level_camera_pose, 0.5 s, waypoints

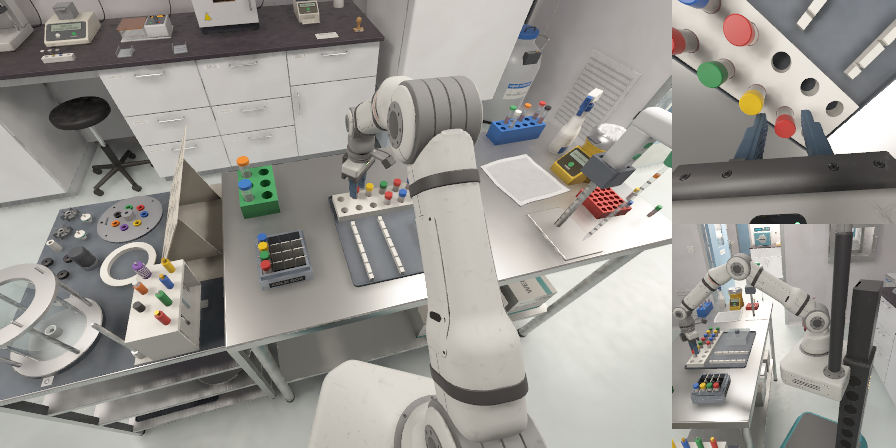R 63 638 650, 0 100 0, -53 0 -85, 37. Base. Head 13 51. Camera 700, 0 78 63, 100 0 0
R516659413500600500447500415037 B500500500 E500500

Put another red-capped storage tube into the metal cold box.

R516660413500600500447500415016
